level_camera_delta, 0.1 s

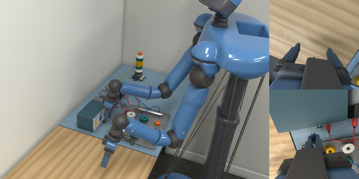R -91 1078 1462, -18 98 7, 38 0 93, 14. L -64 1046 1067, -25 97 -7, 19 12 98, 94. Base. Camera 2012, 4 52 85, 100 -7 0

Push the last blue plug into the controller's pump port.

R499524501500499499486 L500500500 B500500500
